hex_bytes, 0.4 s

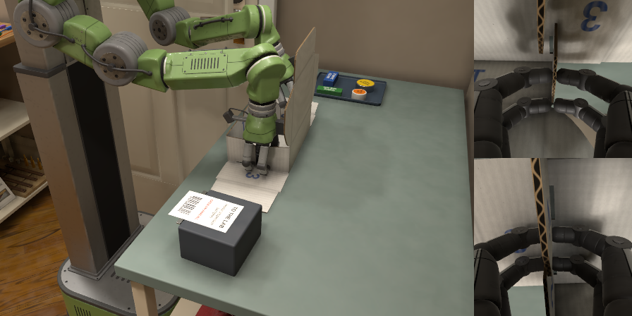R 58 598 859, 2 100 0, 36 0 93, 0, tips 18 -8 129, 18 4 128, -18 4 127, -18 -12 128. L 173 540 1054, 50 84 -20, 36 1 93, 2, tips 18 10 131, 18 -8 131, -18 -9 128, -18 9 128. Base. Camera 597, 0 55 83, 100 0 0

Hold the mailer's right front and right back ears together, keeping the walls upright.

800800800800800800FF1800800800800800800800800800800800800800800800800800800BF38008C981E80072380480073481C8008C181C800800800
